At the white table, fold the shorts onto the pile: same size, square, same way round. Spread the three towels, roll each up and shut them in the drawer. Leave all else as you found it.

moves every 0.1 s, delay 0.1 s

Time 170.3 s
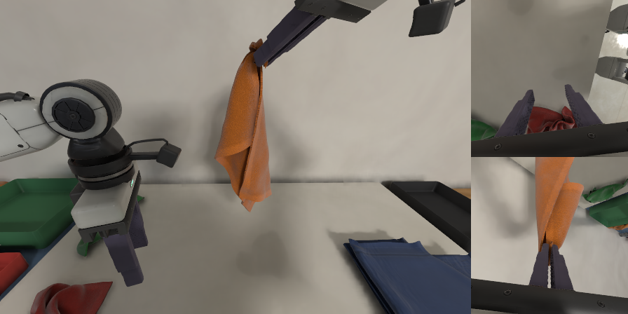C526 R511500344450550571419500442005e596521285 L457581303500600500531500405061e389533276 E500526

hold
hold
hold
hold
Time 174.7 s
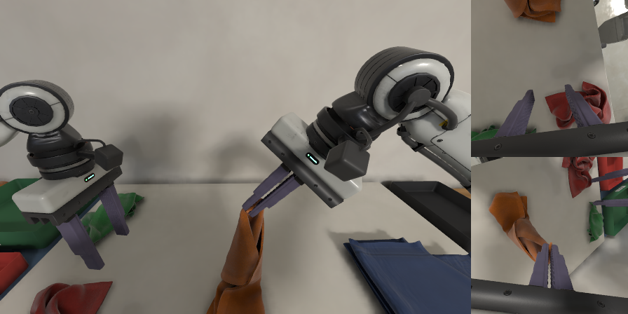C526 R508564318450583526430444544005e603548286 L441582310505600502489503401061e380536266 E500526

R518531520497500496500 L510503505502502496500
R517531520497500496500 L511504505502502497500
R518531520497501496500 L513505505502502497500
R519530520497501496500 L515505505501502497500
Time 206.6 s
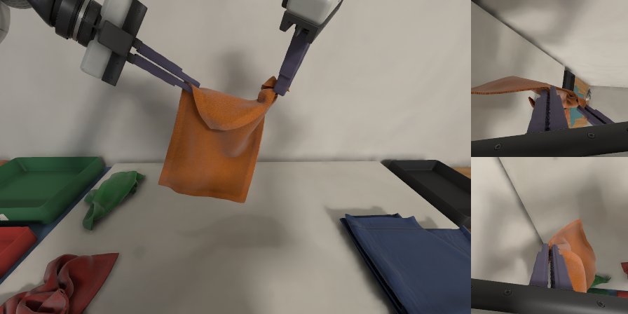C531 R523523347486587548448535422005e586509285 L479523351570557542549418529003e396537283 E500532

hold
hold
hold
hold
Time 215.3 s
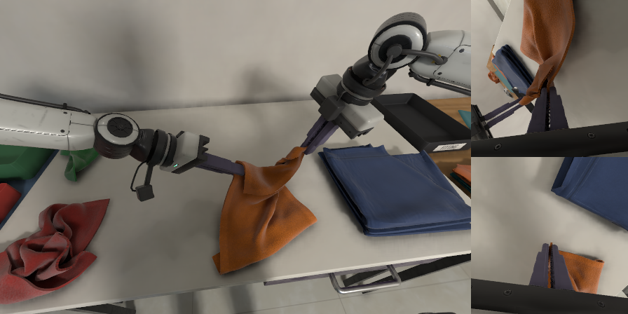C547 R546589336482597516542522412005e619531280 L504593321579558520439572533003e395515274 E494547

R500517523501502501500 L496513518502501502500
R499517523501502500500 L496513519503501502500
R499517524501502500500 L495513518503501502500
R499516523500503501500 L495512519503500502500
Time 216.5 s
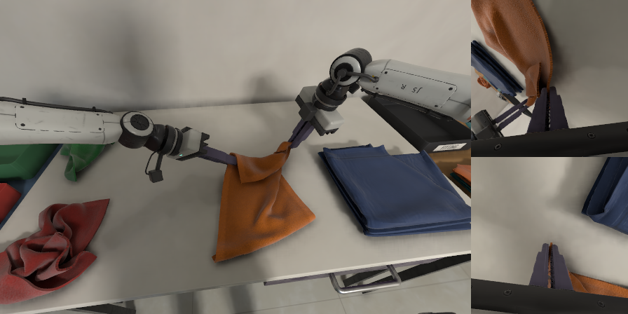C547 R546605358481596518535524409005e609539290 L499605339576561522436565541003e399527281 E494547

R500499500500501500500
R500499500500501500539 L500501500500500500540
L500500500500500500540
L499500500500500500540
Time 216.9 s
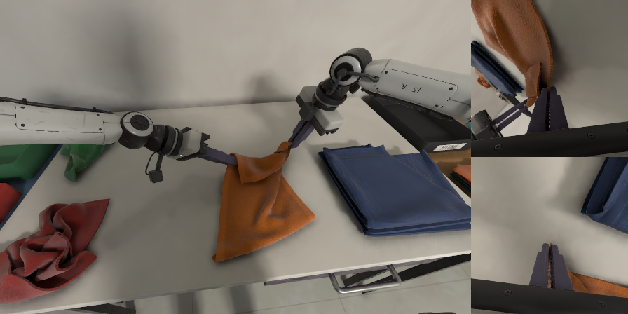C547 R546605358481596518534524409005e609538290 L500605339576561522436565541016e399527281 E494547

L500500500500500500529
hold
hold
hold
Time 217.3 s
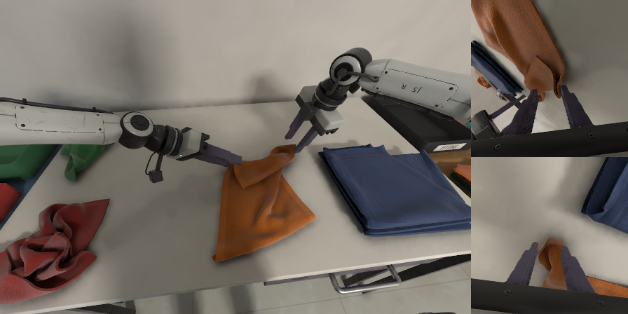C547 R546605358481596518534524409044e609538290 L499605339576561522436565541045e399527281 E494547

hold
hold
hold
hold
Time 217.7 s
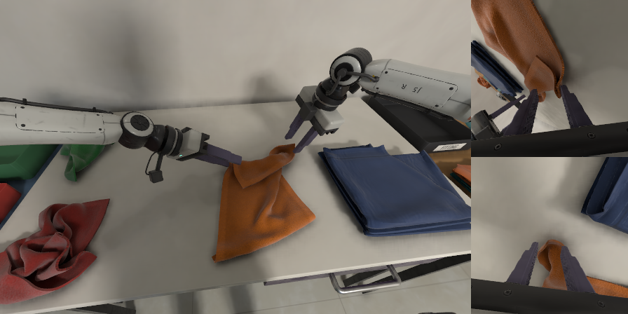C547 R546605358481596518534524409044e609538290 L499605339576561522436565541045e399527281 E494547

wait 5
L499499500
R502495501498504502500 L494494499
R504489501497508504500 L489488498
R505485502496512506500 L486484497
R506485502494515508500 L486483496501501501500
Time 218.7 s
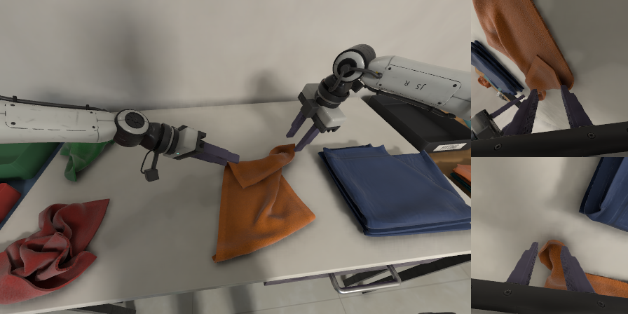C547 R547602359478596517526522406044e610538289 L496601339576561523436565541045e396524278 E494547

R506489502493516508500 L491487495502503504500
R505494501493515507500 L496493496503506507497
R504497501492515507500e501498500 L502497496504509510500
R504498501491515507497 L504498497505511512500e519481507
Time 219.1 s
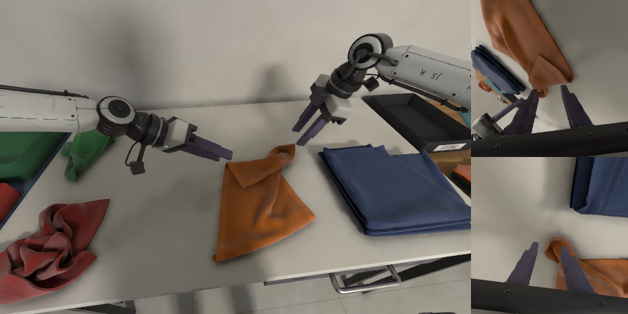C547 R549598359472595513504515401044e611538289 L493597337573565521434560546045e396519276 E494547

R503499500491515506500 L506498496505512514500e522480507
R503499500491515506500 L506499496506512514500e525479506
R503498500491515507500 L507498496506512513500
R503499500491515507500 L508499496506512513497
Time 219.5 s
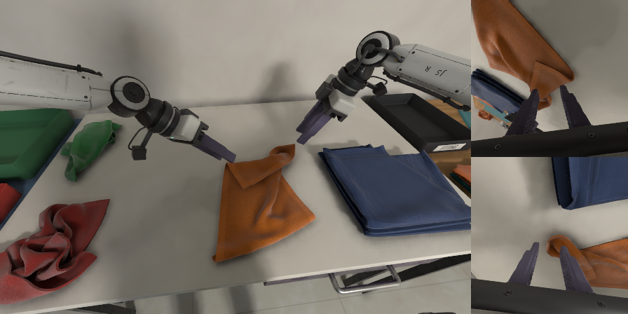C547 R551597360464593507477499403041e611538289 L495596335561578514434540563042e407508279 E494547

R502500501491515506500 L508499497506511514500
R502500500491515506500 L508500497506511514500
R501500500491515506500 L508500497505512513500
R502500500491514506500 L507500497505513513500
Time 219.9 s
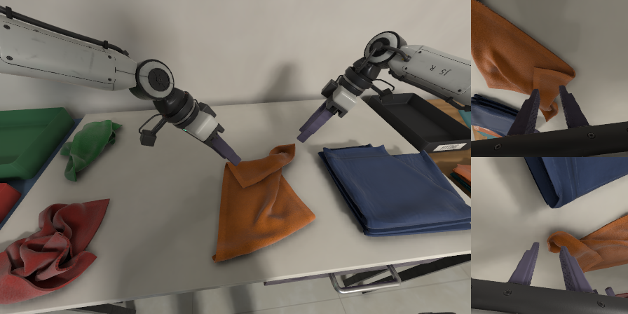C547 R551597360457590504459484410041e611539288 L499596334548587512439523576039e417501281 E494547

R501501500491513505500 L506501497504514512500
R501501500491513503500 L505502497502515511500
R500502500490512503500 L505504498501516510500
R500503500490512503500 L505506498501515510500
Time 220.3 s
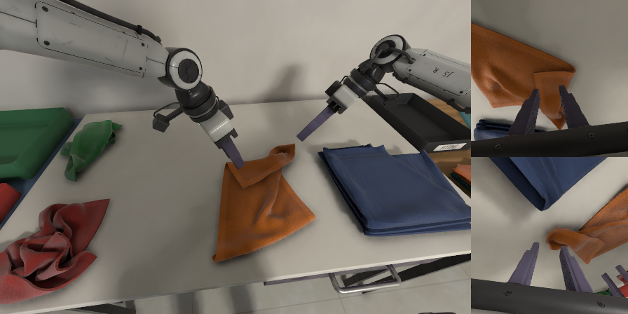C547 R552597360451587501444469423041e611540288 L501596332534594509454509588039e428499282 E494547

R501504499491512503500 L506508498501515510500
R501504499491512503500 L506509497501516510500e520510507
R501505499491512504500 L505510498502516511500e520511507
R500506499491512504500 L505511499502515511500e523509505
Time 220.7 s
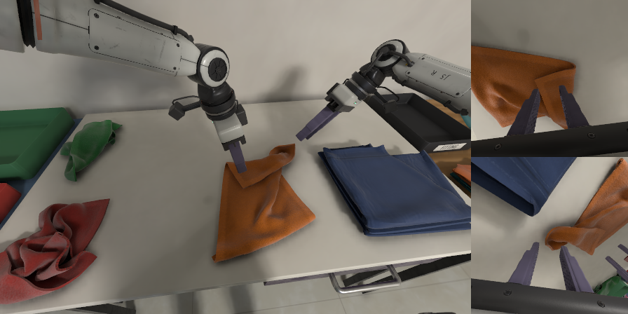C547 R552599359447585498433456440041e610542289 L504599332521598503475502597039e437502285 E494547

R501506499491512503500 L505511499502515510500e525507503
R501506499491512503500 L504512499501515510500e524508502
R500505499492510503500 L503510499501512508500e517511503
R500504499494507502500 L503507499501509506500e508512504
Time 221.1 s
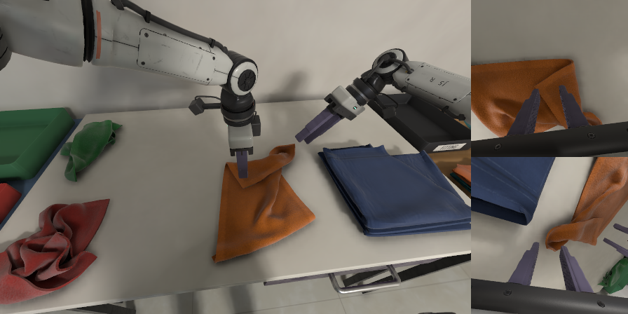C547 R552601359442581496426445460041e610544289 L506604331506600503498497600039e447507287 E494547

L501504500
hold
L500500500500500500500
hold
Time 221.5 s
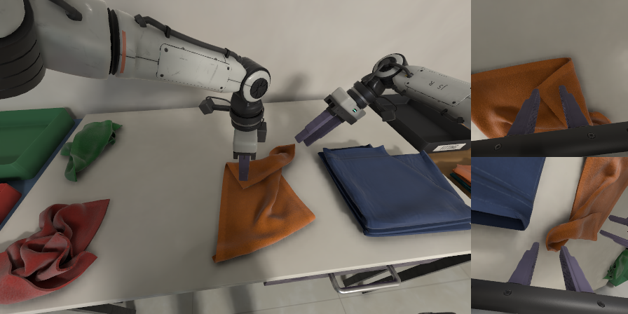C547 R553603359440580496425442468041e610544288 L506606331500600503507497600039e449510288 E494547

R499500500
R497503500 L501503500500501500500
R495507500 L501506500500502500500
R492511500 L501509500500504500500
R490513499 L501511500500504500500
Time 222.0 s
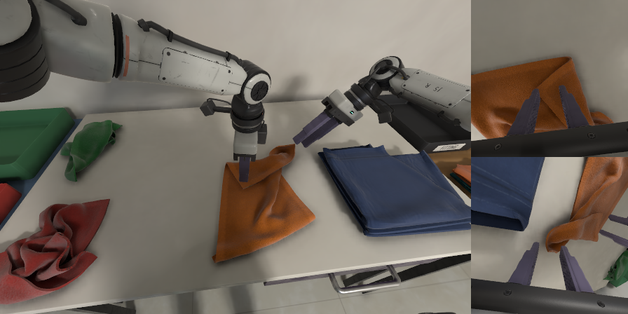C547 R550605359440580496425442468041e610545289 L507609331500600503510497599039e450511289 E494547

R490514499500501500500 L502512500500504500500
R491513500 L502511500500504500500e500510503
R492510500 L501509500500504500500e497510503
R494508500 L500506501e498509503
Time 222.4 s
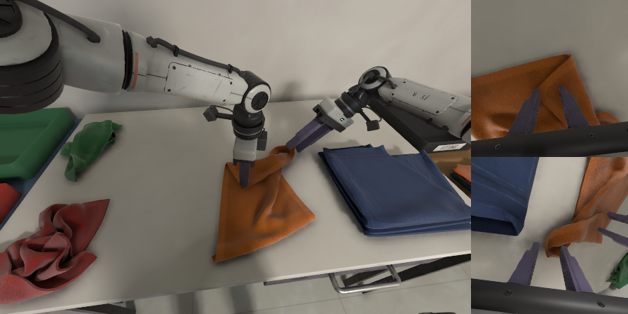C547 R547610358440580496425442468041e609547289 L507613331500600503515497599039e450514290 E494547

R497504500e500498501 L500503501501501500500e500505503
hold
R500499500
L500500500500500500500
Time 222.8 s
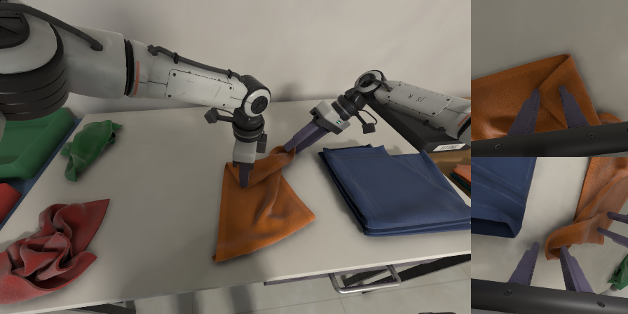C547 R545612358440580496425442468041e608547290 L507614331500600504517496599039e449517291 E494547

R500500500500500500460
hold
hold
hold
hold
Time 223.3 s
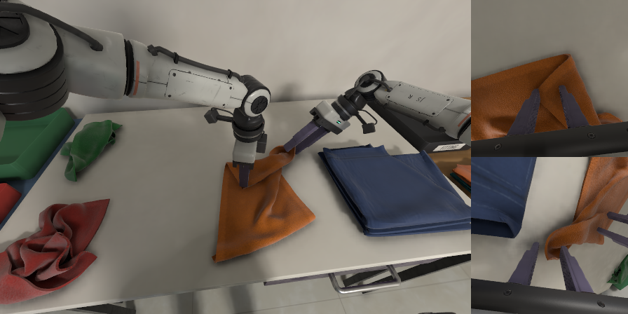C547 R545612358440580496425442468020e608547290 L507614331500600504517496599039e449517291 E494547

hold
hold
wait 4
L500502500
hold
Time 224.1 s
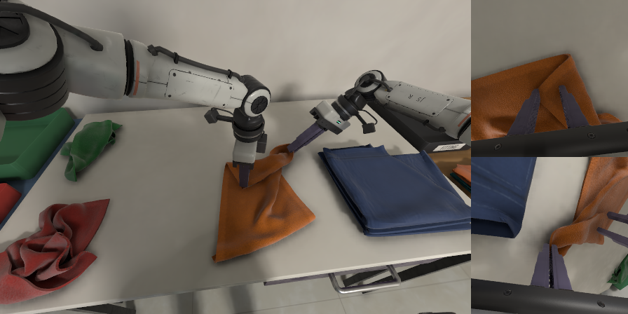C547 R546612358440580496425442468003e608547290 L507614331500600504517496599039e449517291 E494547

L500502500
hold
L500502500
L500502500500500500492
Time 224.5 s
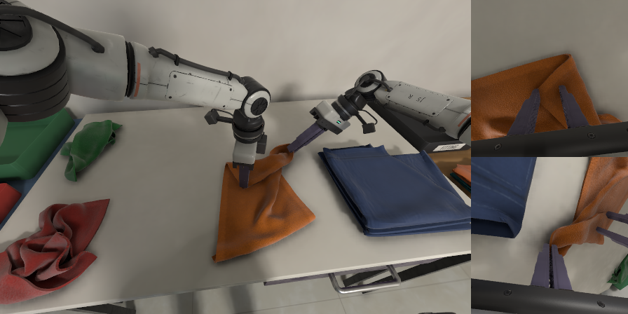C547 R546612358440580496425442468003e608547290 L507615331500600504517496599039e450517291 E494547

L500502501
L501501502500500500490
L501501502500500500494
L500502502500500500490
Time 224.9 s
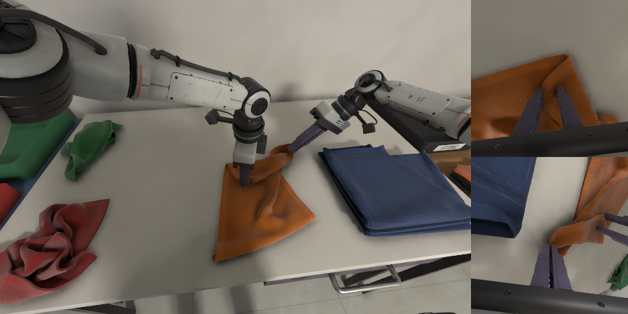C547 R546612358440580496425442468003e608547290 L508615332500600504517496599025e450518291 E494547

L500502502
L500502502500500500493
L500503502
L500503502500500500496
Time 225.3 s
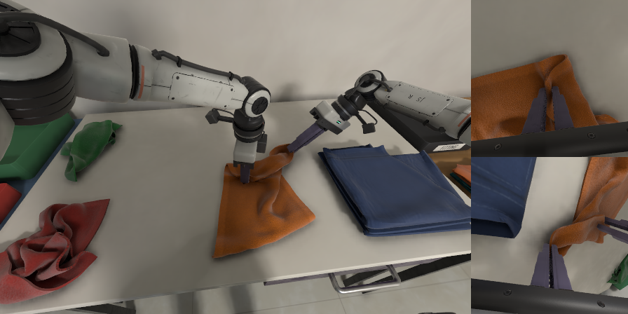C547 R545612358440580496425442468003e608547290 L508615332500600504517496599012e450518291 E494547

L500503503
hold
hold
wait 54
R500494500499503500500 L499497502501501500500
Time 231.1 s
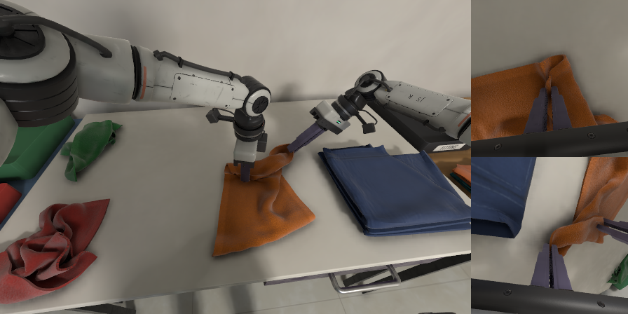C547 R546611358440580496425442468003e608547290 L508615333500600504517496599009e451519291 E494547

R501487500497507500500 L499490502502502500500
R502481501496510500500 L498482503502502499500
R502477500495512500500 L498477504503502499500
R502476500496513501500 L497475505504503499500
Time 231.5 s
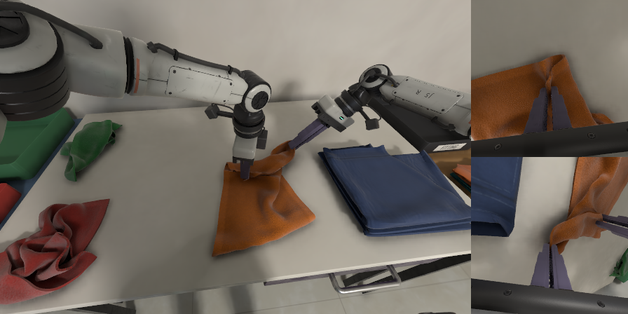C547 R546607358440580499422441477003e610545288 L507611334501600506519494598009e449516290 E494547

R502476500497513501500 L496475506504503498500
R501476500498512501500 L495475507504503498500e489483494
R501477501499512501500 L494475508504504498500
R502478502499512501500 L494475509504504498500
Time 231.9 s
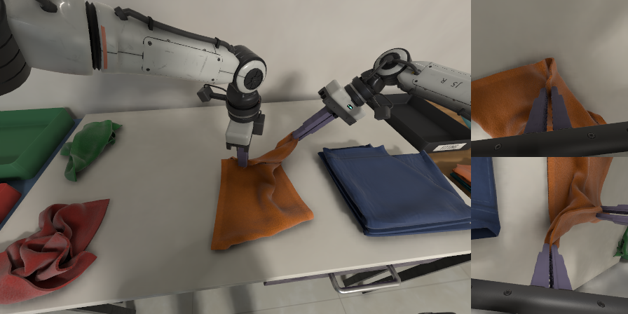C547 R546596358440580507420440495003e615540284 L506600336504599512523488597009e444509288 E494547

R502478502499512501500 L493475511505504498500
R501478502499512501500 L492475513505504498500
R501479502499512501500 L491476513504504499500
R500484502499510501500 L492481511503503499500
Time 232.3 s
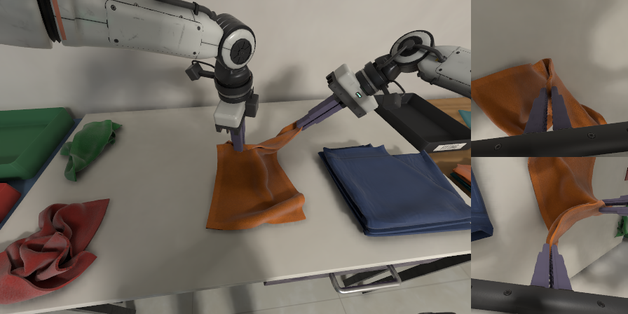C547 R547586359441579517421439510003e619537280 L503589341508598518528480594009e438504286 E494547

R500489501499507500500 L494486509503502499500
R500494501500503500500 L497492505
L500498501501501500500
hold
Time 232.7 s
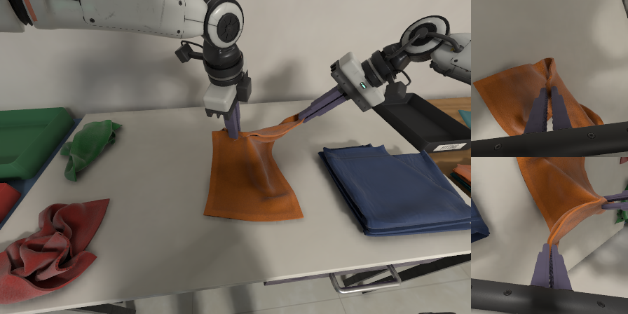C547 R547581360443579523423439518003e621535278 L500583345509597522531476592009e435502285 E494547

hold
hold
L500500500
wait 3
R499506503499504500500 L500506505e502502501
R498513508499507501500 L499513510501501500500e503505503
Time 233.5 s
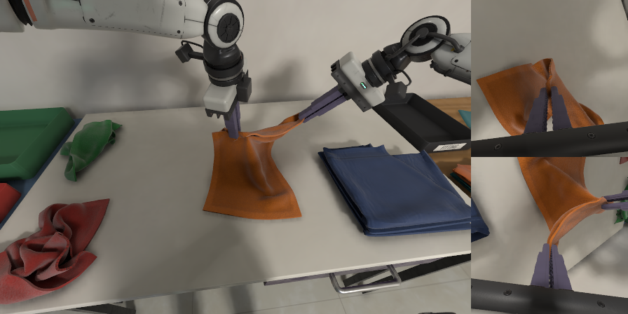C547 R547581360442579523423439518003e621535278 L500583345509597522531476592009e435502285 E494547

R497520512498510501500 L498519514502502500500
R496524514498512501500 L498522516503503499500
R496525514498513501500 L498524518503503499500
R496525515498513501500 L497525518503503500500
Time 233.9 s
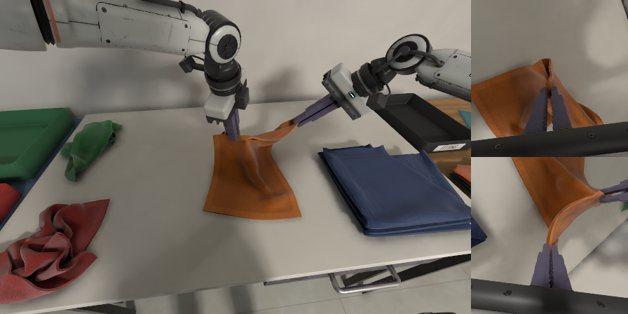C547 R546589364445579528427438530003e620537280 L500590350510596524533474590009e436507287 E494547

R496525515498513501500 L498524518503503500500
R496524515499512501500 L498523517503502499500
R497520512499510500500e494501506 L498519514502502499500
R498514508499507500500e495499505 L499513510
